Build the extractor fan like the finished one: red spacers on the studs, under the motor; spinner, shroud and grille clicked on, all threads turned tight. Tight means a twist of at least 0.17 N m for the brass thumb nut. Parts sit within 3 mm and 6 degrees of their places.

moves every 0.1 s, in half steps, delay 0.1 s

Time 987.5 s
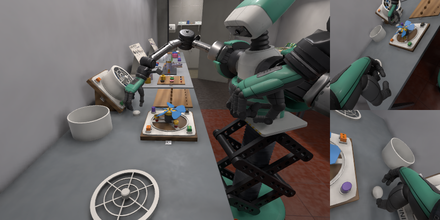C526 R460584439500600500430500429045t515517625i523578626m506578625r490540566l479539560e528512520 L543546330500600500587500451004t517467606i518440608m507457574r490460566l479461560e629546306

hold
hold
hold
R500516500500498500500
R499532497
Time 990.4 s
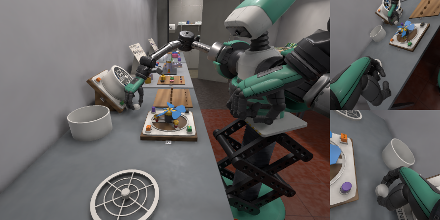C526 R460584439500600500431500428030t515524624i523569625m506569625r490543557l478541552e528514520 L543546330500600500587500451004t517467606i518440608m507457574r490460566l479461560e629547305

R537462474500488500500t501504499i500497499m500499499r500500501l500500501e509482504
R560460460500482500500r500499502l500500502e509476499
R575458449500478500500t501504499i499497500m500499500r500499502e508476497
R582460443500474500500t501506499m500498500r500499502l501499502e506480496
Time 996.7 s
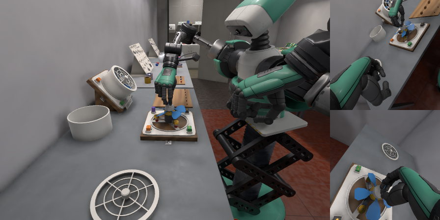C526 R500567410500600500468500405001t516542621i523556624m506558623r490540565l479539558e528504514 L543546330500600500587500451004t517467606i518440608m507457574r490460566l479461560e629546306

Rt500506498i499497499m500496499r500500499l500501500
Rt502520490i498489495m499489495r500500497l500501498
Rt499495502i501502501m500501502r500500501l500500501
Rt499490504i501503502m500504503r500500502
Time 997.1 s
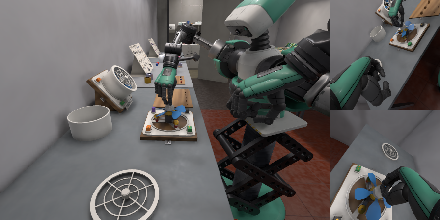C526 R500567410500600500468500405000t516547620i523554623m506553622r490540563l478540558e528504514 L543546330500600500587500451004t517467606i518440608m507457574r490460566l479461560e629546306

R500504500t500493503m501504502r500500502l501499501
R500508500t500496501m501502501l501500500
R500512500
R499516502
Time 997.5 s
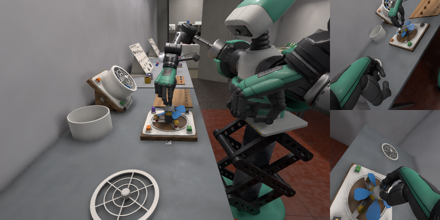C526 R500567410499600500468499405005t515537624i524557625m506557624r490540566l479539559e528504514 L543546330500600500587500451004t517467606i518440608m507457574r490460566l479461560e629546306

R501522503t500499501m500502502
R501526503
R501530503
R501534503
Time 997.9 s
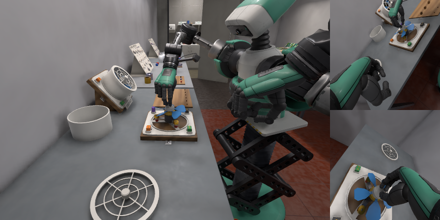C526 R500567410499600499468499405006t515536624i524558625m506557625r490540566l479539559e528504514 L543545330500600500587500451004t517467606i518440608m507457574r490460566l479461560e629546306

R501536503m500502502
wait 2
R499520502t501497500i500501500m500504502
R501506503t501496500i500503500m500506502
R501500503t502495500i500503500m500507502
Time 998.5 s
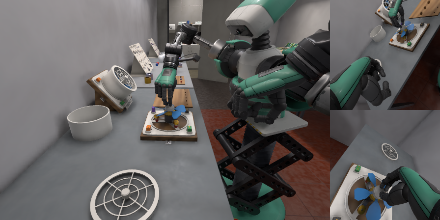C526 R500567410499600499468499405006t514537624i524558625m506557625r490540566l479539559e528505514 L543546330500600500587500451004t517467606i518440608m507457574r490460566l479461560e629546306

R501498503t501496501i500504501m500508503
Rt500497500i500504500m500510502
hold
Rm500500499
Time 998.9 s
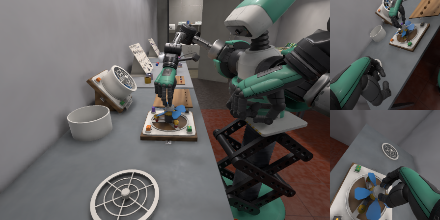C526 R500567410500600500468500405017t516531625i524562626m506565627r490540566l479539559e528505514 L543545330500600500587500451004t517467606i518440608m507457574r490460566l479461560e629546306

Rt499498500i500502500m500498498
Rt500497500i500503500m500499498
Rt500497500m500500499
hold
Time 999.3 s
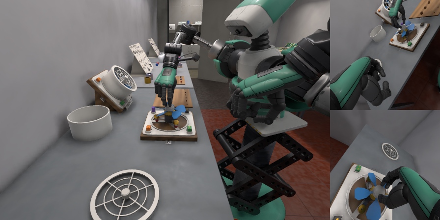C526 R500567410500600500468500405022t515528624i524565625m506566625r490540566l479539559e528505514 L543545330500600500587500451004t517467606i518440608m507457574r490460566l479461560e629546306

Rt500497500i500503500m500502500
Rt500497500i500503500m500503500
R500502500e502494496
R500504500t500496500i500504500m500504500
R500506500t500497500i500502500
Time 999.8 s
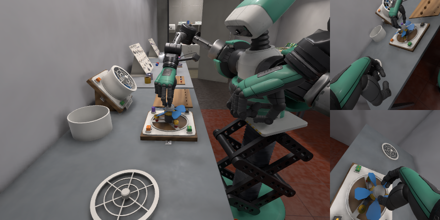C526 R500567410500600500468500405029t515525624i524569625m506569625r490540566l479539559e528504514 L543546330500600500587500451004t517467606i518440608m507457574r490460566l479461560e629546306

R500508500t500495500i500505500m500505500
R500510500t500496500
R501516498
R501520498
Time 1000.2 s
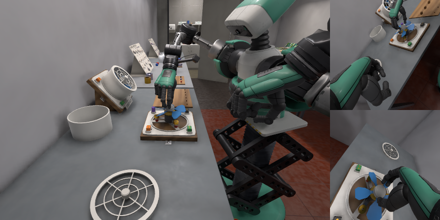C526 R500568410500600500468500405039t515520624i524574625m506574625r490540566l479539559e528504514 L543546330500600500587500451004t517467606i518440608m507457574r490460566l479461560e629546306

R500514500
hold
R500500500
Rt500504500i500497500m500498500
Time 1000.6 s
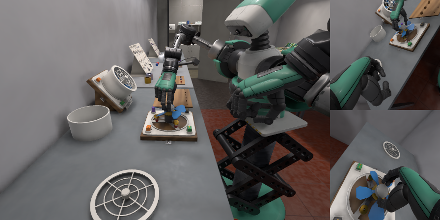C526 R500571410500600500468500405041t515519624i524575625m506575625r490540566l479539559e527505513 L543546330500600500587500451004t517467606i518440608m507457574r490460566l479461560e629546306

Rt500505500i500495500m500495500
Ri500495500
Ri500499500m500499500
Rt501510498i500497499m500498499r500500498l500500499
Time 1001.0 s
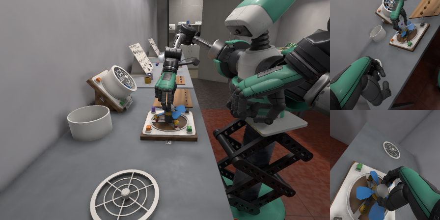C526 R500571410500600500468500405033t515522624i524571625m506570625r490540566l479539559e527505513 L543546330500600500587500451004t517467606i518440608m507457574r490460566l479461560e629546306

Rt502519495i499493498m500494497r500500497l500500497
Rt502522494i499491498m500492497r500500497
Rr500500497l501500497
Rt502522494i499489498m500491498r500500497
Rt502521494m500492498r500500497l501501498
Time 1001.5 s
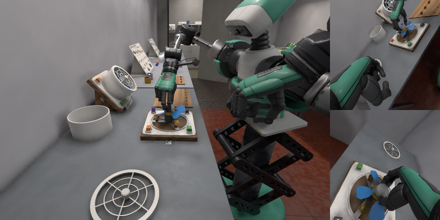C526 R500571410500600500468500405029t515525624i524570625m506569624r490540562l479539556e527505513 L543546330500600500587500451004t517467606i518440608m507457574r490460566l479461560e629546306

Rt501520495i499490498r500500497l500500498
Rt501517496i499493498m500495498l500500498
Rt501513497i499495499m500496499r500501497l500500498
Rt501510498i499496499m500498500l500501498
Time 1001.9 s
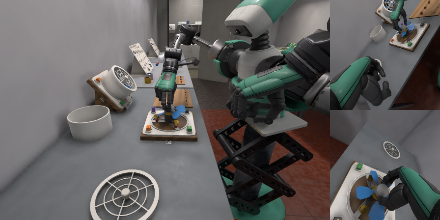C526 R500571410500600500468500405029t515525624i524569625m506569624r491540559l479540554e527505513 L543546330500600500587500451004t517467606i518440608m507457574r490460566l479461560e629546306

Rt500507499i499497500m500499500
Rt500505499i500498500m500499500r499502499l500501499
R498496499t500505499i500499500m500500499r499502500l500501501
R500494500t500504499m500501500r500501502l500500502
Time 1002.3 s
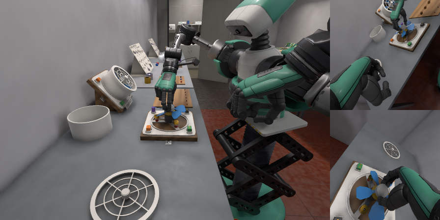C526 R500571410500600500468500405031t515524624i524570626m506569625r490542557l479541552e527505513 L543546330500600500587500451004t517467606i518440608m507457574r490460566l479461560e629546306

R500492500t500503499r500500503
R501490498t500506499i499498499m500499500r500499503l501499502
Rt500510498i499495499m500496499r500500501l501500500
R500496500t501514497i499494498m500495498r500501498l500501499
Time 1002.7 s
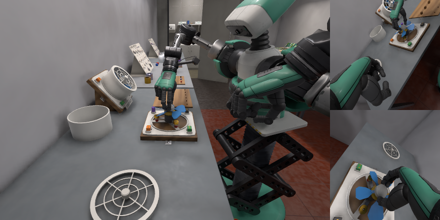C526 R500570410500600500468500405032t515523624i524570625m506570625r490541560l479540554e527505513 L543546330500600500587500451004t517467606i518440608m507457574r490460566l479461560e629546306

Rt501510498i500496499m500497499
Rt501506499i500498500m499500500r500500499
Rt500504499m500500501
R500506500t500502500i500499500m501500500
R500512500t499500500i500500499m501500500
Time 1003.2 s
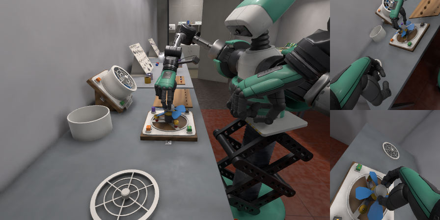C526 R500570410500600500468500405029t515525624i524569625m506568625r490542558l478541553e527505514 L543546330500600500587500451004t517467606i518440608m507457574r490460566l479461560e629546306

R500512500t500499500i500501500m500501500
Rt500499500i500502500m500502500
Rt500498500i500503500m500503500
Rt500495500i499505500m500506500r500500501l500499501
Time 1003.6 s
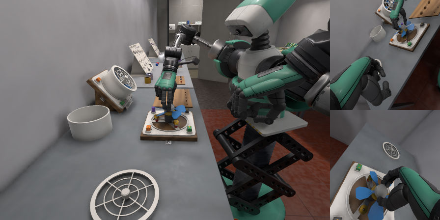C526 R500571410500600500468500405034t515522624i524571625m507570624r490542558l478541553e527505514 L543546330500600500587500451004t517467606i518440608m507457574r490460566l479461560e629546306

Rt500495500i500505500m500507501r500500503l500500502
Ri500503500m500504501r500500504l501498505
hold
Rl500500502
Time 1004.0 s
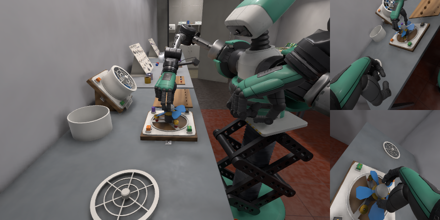C526 R500571410500600500468500405044t515517624i524576625m507576625r490542562l479540556e527506513 L543546330500600500587500451004t517467606i518440608m507457574r490460566l479461560e629546306

R500496500r500500502l500500502
R500476500
R495458502500502500500e509486504
R469468513500508500500r500499501e508490506
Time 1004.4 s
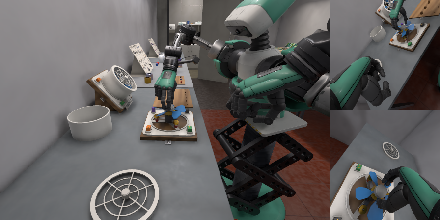C526 R500568410500600500468500405044t515517624i524576625m507576625r490542564l479539559e527505514 L543546330500600500587500451004t517467606i518440608m507457574r490460566l479461560e629546306

R443492522500514500500
R437520526500516500500r500499501
R450536521500512500500r500499501
R473538513500506500500
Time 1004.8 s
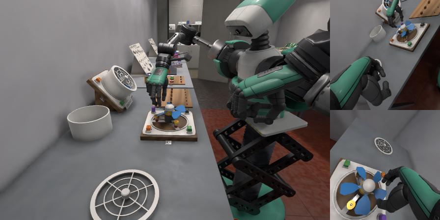C526 R490568414500600500460500408044t515517624i524576625m507576625r490541565l479539559e528505515 L543546330500600500587500451004t517467606i518440608m507457574r490460566l479461560e629546306

R491532505
R500528500
R501526498e496502494
R500516496500494500500e496504498
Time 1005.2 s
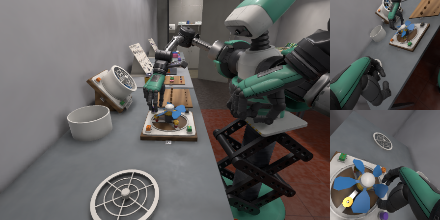C526 R488575415500600500459500409044t515517624i524576625m507576625r490540566l479539559e527508515 L543546330500600500587500451004t517467606i518440608m507457574r490460566l479461560e629546306

R498506495500486500500e494512500
R497498492498482499500
R499500493498482499500
R499500493500488500500
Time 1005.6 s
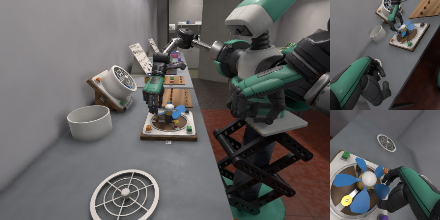C526 R487576414500600499467500405044t515517624i524576625m507576625r490540566l479539559e525511514 L543546330500600500587500451004t517467606i518440608m507457574r490460566l479461560e629546306

R499500497
R501500503500506500500
R502498505500510500500
R502484505500508500500
